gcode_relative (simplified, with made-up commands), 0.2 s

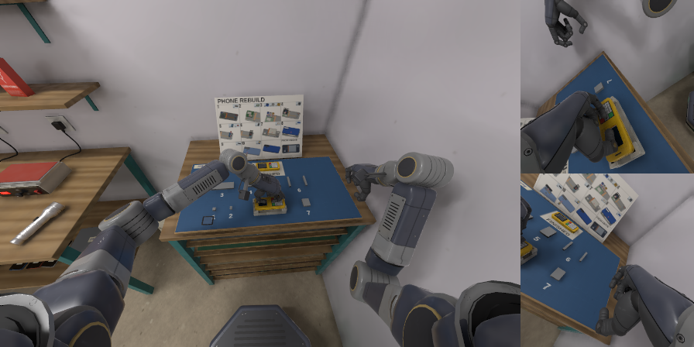R 469 -316 146, 0 1 -100, 100 6 0, 25, tips 16 19 107, 16 75 107, 6 43 74, -10 40 66, -21 39 59. L 490 -44 52, 0 0 -100, -6 100 0, 12, tips 18 -28 107, 18 -66 108, 7 -44 64, -10 -41 58, -22 -41 52. Base. Camera 114 -2 606, 69 -1 -72, -2 -100 0

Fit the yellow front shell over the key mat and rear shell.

T1 G91 G1 X0.0 Y0.0 Z0.0 A0.0 B0.0 C0.0 S25.2
T2 G91 G1 X0.0 Y-0.6 Z3.5 A0.0 B0.0 C0.0 S12.1
T2 M100 (middle) 0.0 0.5 2.5
T2 M100 (ring) 0.3 0.6 1.6
T2 M100 (little) -0.2 0.5 1.0
